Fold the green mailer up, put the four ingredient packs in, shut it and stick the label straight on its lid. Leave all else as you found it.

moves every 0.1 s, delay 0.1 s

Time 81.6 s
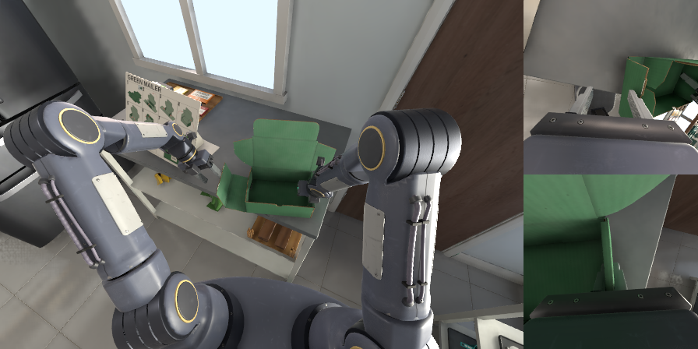C552 R543671362504591540600499490009e545548302 L455657370545589496589454491064e417555313 E508552

L536483496
L538487495
L539492495
L539495495500500501500
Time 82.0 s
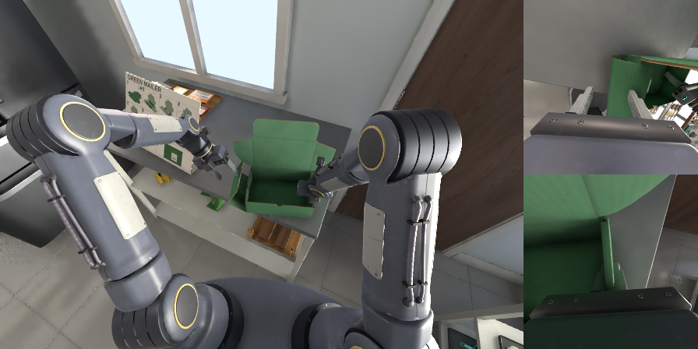C552 R543671362504591540599500490009e545548302 L472650368545589495589454491064e425550312 E508552

L537499495500500502500
L533502495501500504500
L527505497503500508500
L520508498505500511500
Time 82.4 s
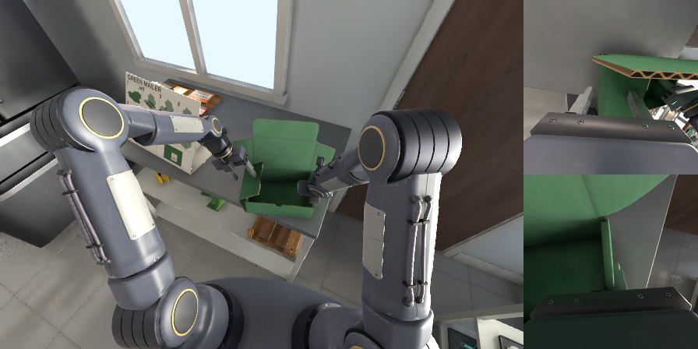C552 R543671362504591540600500490009e545548302 L484650367542591496590458491065e431549313 E508552

L516512498507499512500
L513515498509499512500
L509515498511499512500
L506514498512499512500
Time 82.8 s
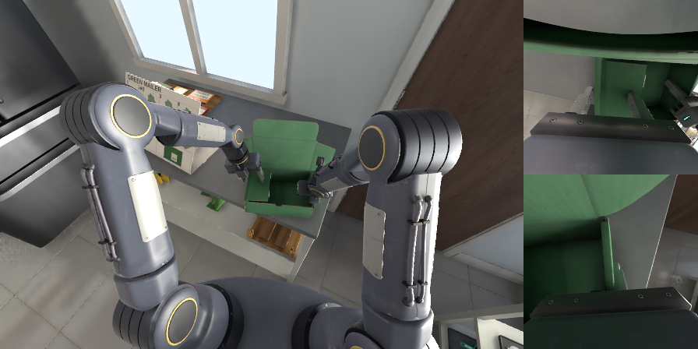C552 R543671362504591540600500490009e545548302 L491656366526596507596475489064e442547314 E508552

L501513498512498512500
L498513499512498511500
L494514500514497510500
L490516501514497508500
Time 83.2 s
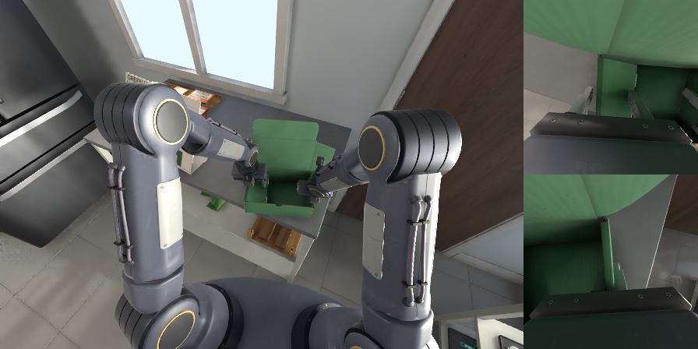C552 R543671362504591540600500490009e545548302 L491661366510597524599493489065e457544310 E508552

L489514506512499504500
L489512510510500502500
L491508508
hold
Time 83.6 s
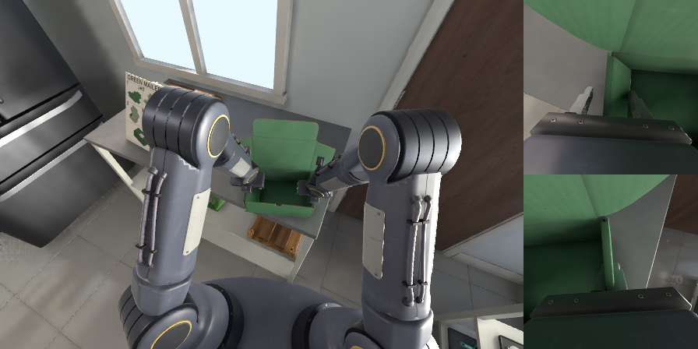C552 R543671362504591540599500490009e545548302 L486667369504592540599500490065e474546308 E508552

hold
hold
L500500499501499500460
L500500499501499500460
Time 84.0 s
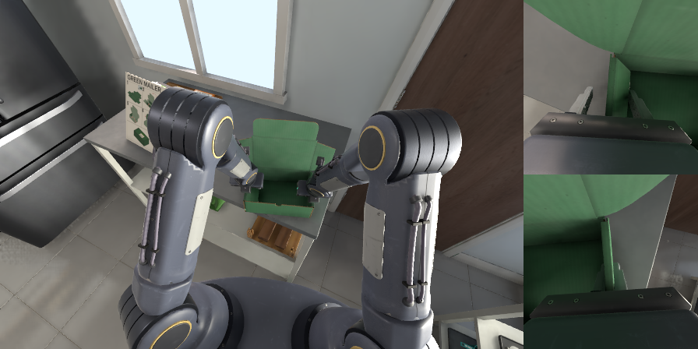C552 R543671362504591540599500490009e545548302 L486668369504592540599500490065e474546308 E508552

L500500499500500500460
hold
L499499500
hold
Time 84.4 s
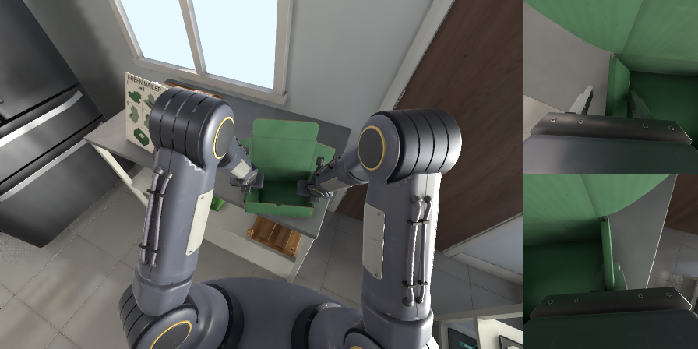C552 R543671362504591540600500490009e545548302 L486668369504591540600500490060e474546308 E508552

L499499499500500500460
L499499499500500500460
L497500499500499501468
hold
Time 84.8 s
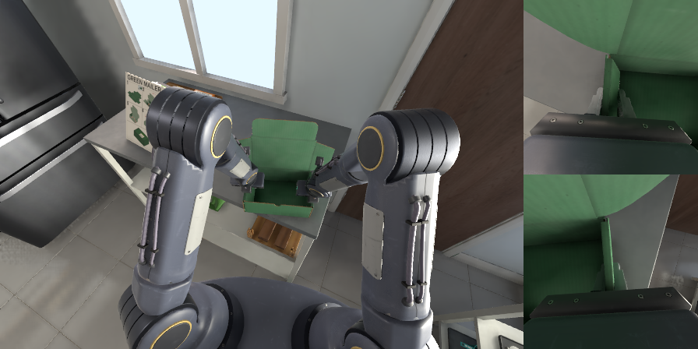C552 R542671362504591540600500490009e545548302 L487667370505591540599498490021e473546308 E508552

hold
hold
hold
L500505499501500500497
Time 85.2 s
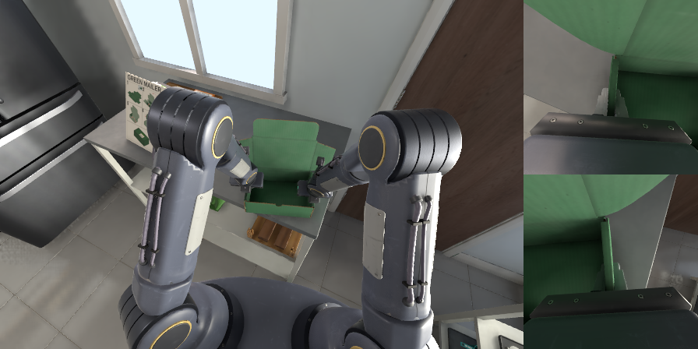C552 R543671362504591540600500490009e545548302 L486667370504591540600500490009e474546308 E508552

L500509500
L500512500
L500515500500499500500
L499516499500499500509
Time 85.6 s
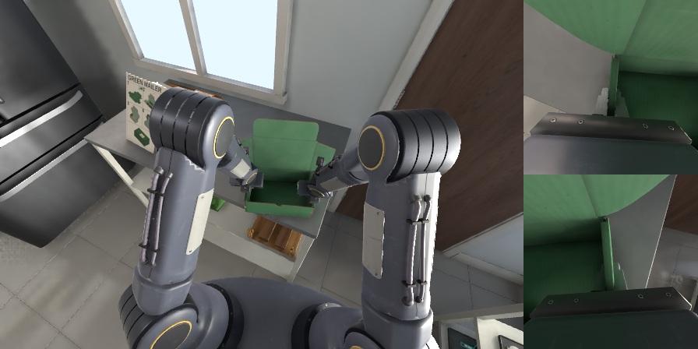C552 R543671362504591540599500490009e545548303 L486668370504591541599500490009e474546309 E508552

L499518499
L500512500
L500510500
L500510500
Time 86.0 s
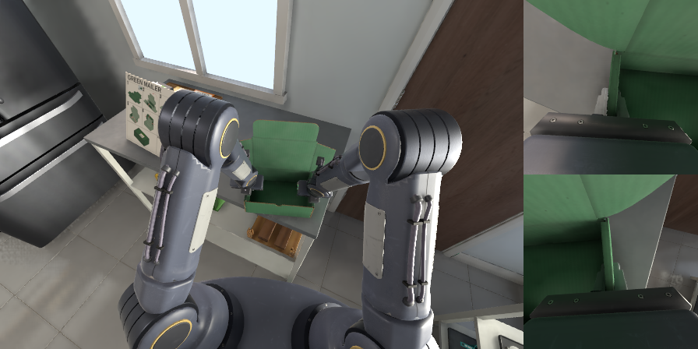C552 R543671362504591540600500490009e545548303 L486671370504592539600500491010e475548311 E508552

L500509501
L499504501
L499499501
L499498501
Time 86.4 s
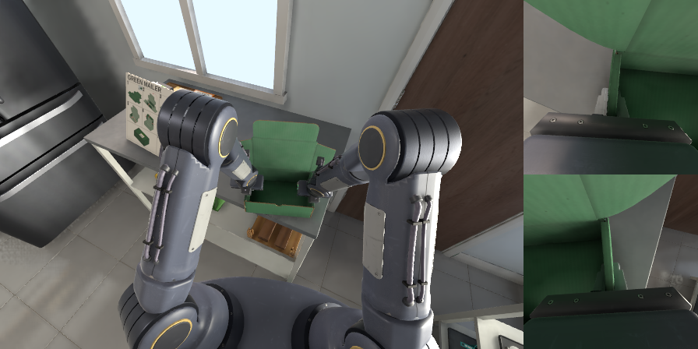C552 R543671362504591540600500490009e545548302 L486671370504592539600500491010e475548311 E508552

hold
hold
R500497499501500500507 L500497499501499500507
R501495500 L501495500
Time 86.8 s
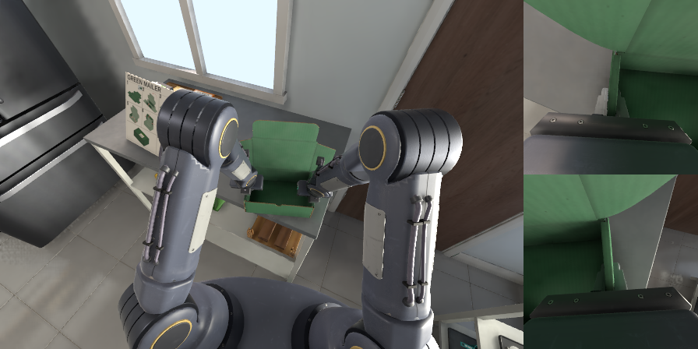C552 R543671362504591540600500490009e545548302 L486671370504592540600500490010e475548310 E508552

R504495505500499500500 L504495503500498500500
R508496510500498500500 L508497506500497500500
R511499513500498500500 L511500508500497500500
R510502512500498500500 L510502507500497500500
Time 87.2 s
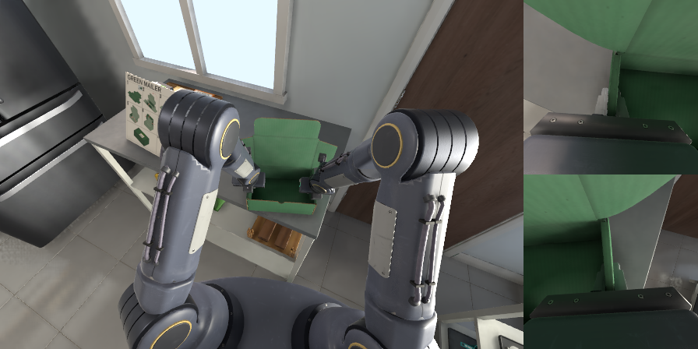C552 R546669366503591541600500493009e552548302 L489670372503592540600499493009e477548310 E508552

R506503508 L506502504
R502503502500499500500 L502503501
hold
R499500499
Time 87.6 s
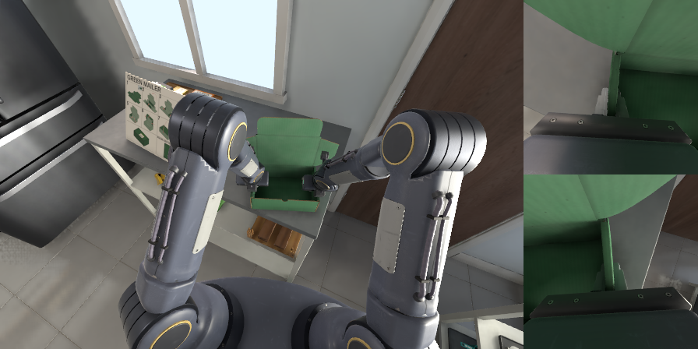C552 R547671368502591541600500494009e556550304 L490671373503592540600499495009e478549311 E508552

hold
hold
R500500499500500500531 L499500499501499500531
hold
hold
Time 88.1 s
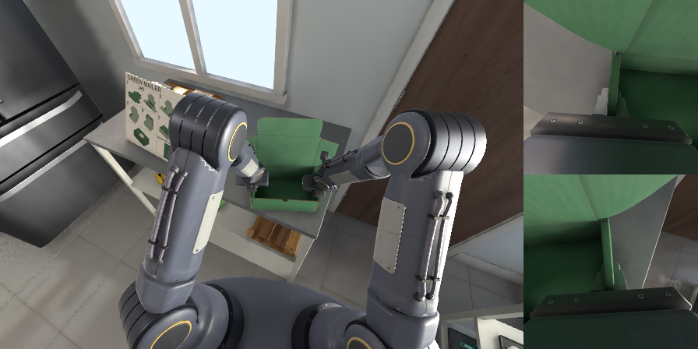C552 R547671368502591540600500495009e556550304 L490671373503592540600499495019e478549311 E508552

hold
R500499499
L500500499
hold
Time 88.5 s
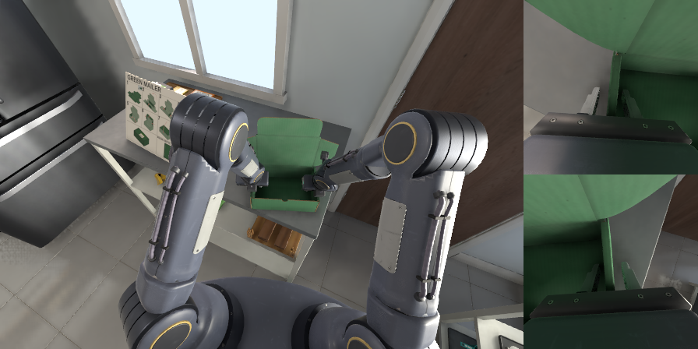C552 R547671368502591540600500494040e556550304 L490671373502592540600499496040e479550311 E508552

hold
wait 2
R499496498 L500497498500501501500
R499479492497501500500 L499480489497501501500
R500460485493501500500 L498461480495501501500
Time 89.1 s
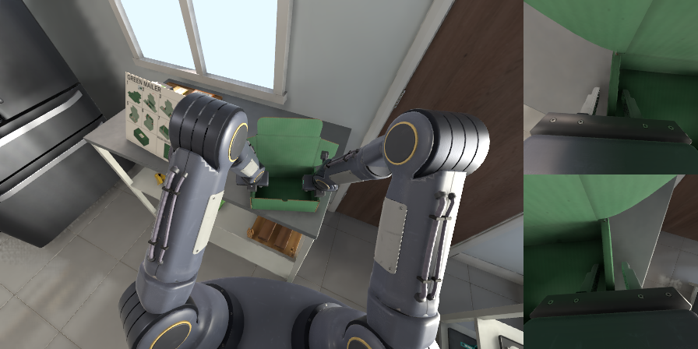C552 R547670367502592540600500494040e556550304 L490670372502592539600500495040e479549310 E508552

R501449480489500500500 L497449476493500500500
R501451478488500501500 L493449478492498501500
R504463476489500501500 L482454484494492500500e464480474
R507474473492501501500 L472459486497487500500e467483473
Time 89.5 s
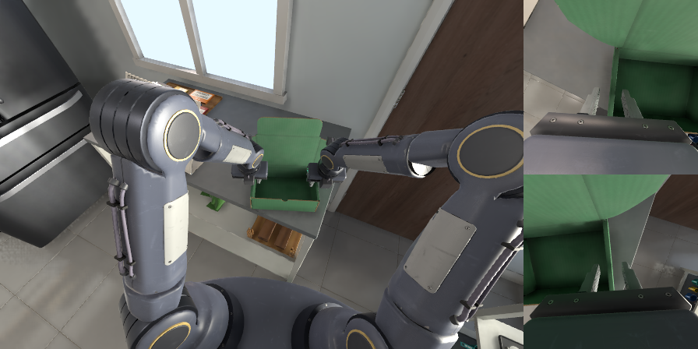C552 R548649358502597525600500494040e572542289 L486648363500596530600500499040e461536297 E508552

R509482470493502501500 L464463487498484500500e471486471
R511483469494502501500 L459463487499481500500e472487469
R511485468494502501500 L458463487500480500500
R510486469494502500500 L459464488500481500500
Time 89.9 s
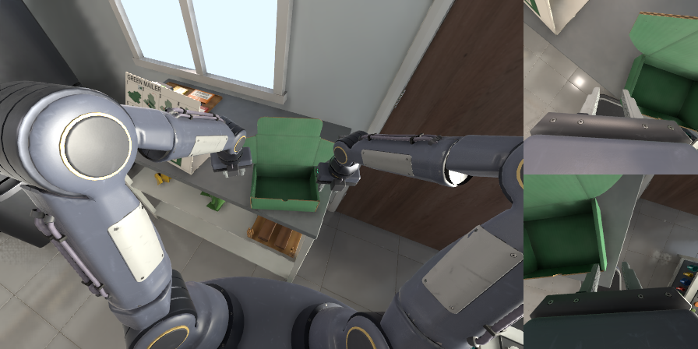C552 R552642348501599517600500491040e576538281 L473634359494596527598500521040e452531287 E508552

R511486469494502500500 L458464488500481500500
R511486469494502501500 L458464488500480500500
R511486468494502501500 L459464487500480501500
R511485468494502500500 L459464487500481501500
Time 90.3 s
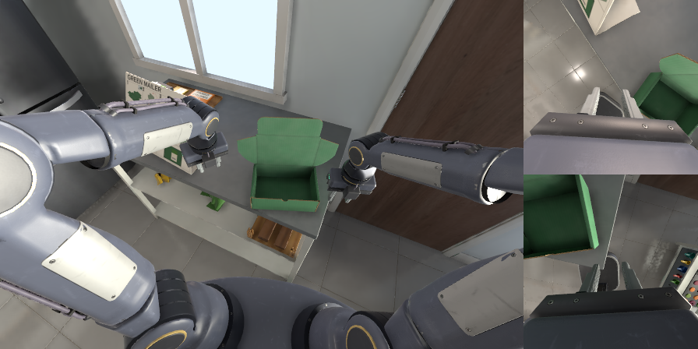C552 R557637335501600509599500488040e579535270 L456619354488596525588499547040e438529275 E508552

R511485468494502500500 L459464487500481500500
R510487471495502501500 L459464487500481500500
R507492481 L459464487500480501500
R502496492498501500500 L459464487500480501500
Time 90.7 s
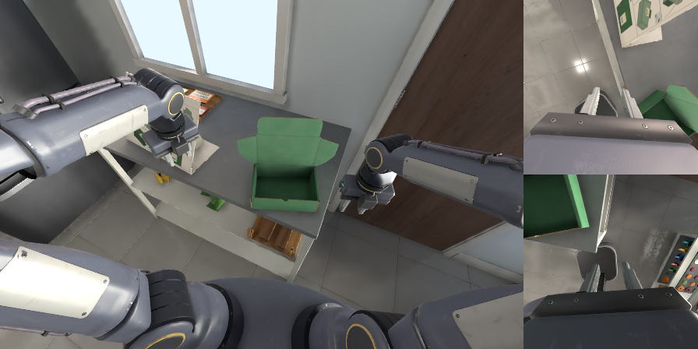C552 R561631323500600501599500486040e580533258 L439604349481596521572499569040e424531266 E508552

L459464487500480500500
L462466488500482500500
L477478491500489501500
L491491496
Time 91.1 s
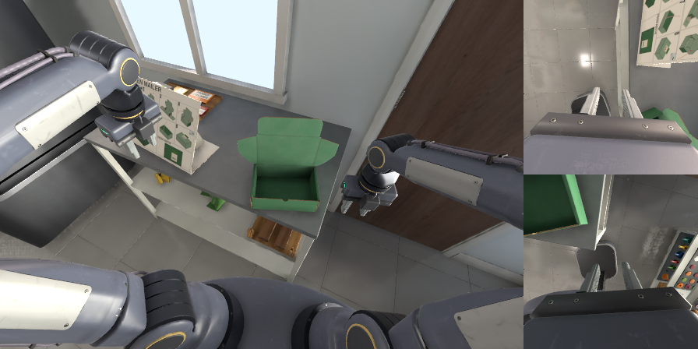C552 R561631322500600500599500485040e580533257 L423590344477596515551499586040e416535260 E508552

hold
hold
hold
R500500499 L500499498500500500500
B499501499
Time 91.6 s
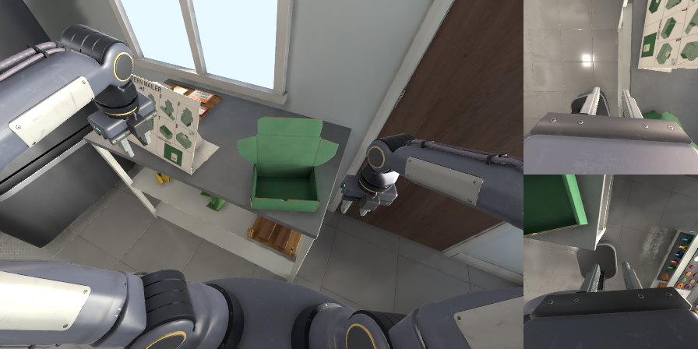C552 R561631322500600500599500485040e580533257 L422590344476596514550500587040e415535260 E508552

B498505494
B495510487
B493516479
B490522472
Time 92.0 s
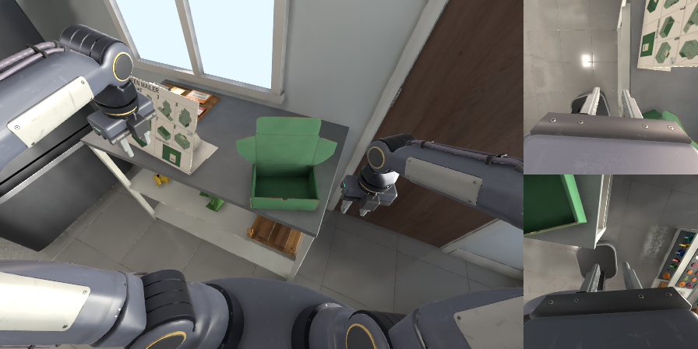C552 R561631322500600500599500485040e580533257 L422590343476596514550500587040e414535259 E508552

B488528465
L499500500 B485533458
B483538452
B482542446
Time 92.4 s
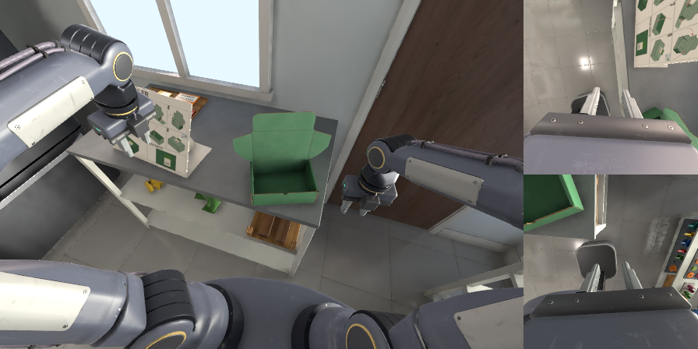C552 R561631322500600500599500485040e580533257 L422590344476596514550500587040e415535260 E508552

B481546441
B479551434
B477554432
B476559426
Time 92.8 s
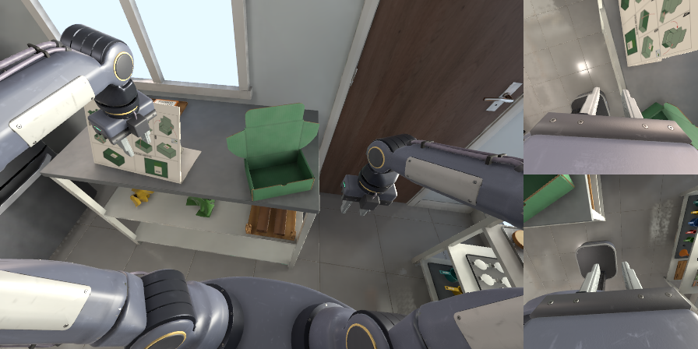C552 R561631322500600500599500485040e579533257 L422590344476596514550500587040e415535260 E508552

B475561424
B475563421
B473567415
B473567415
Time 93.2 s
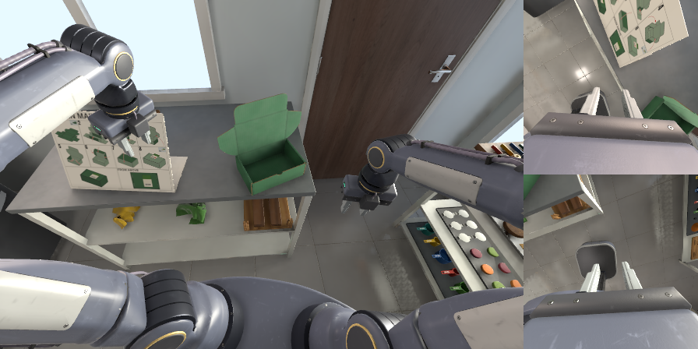C552 R561631322500600500599500485040e582533261 L422590344476596514550500587040e418535258 E508552

B473569414
B473569414
B472572410
B472570412
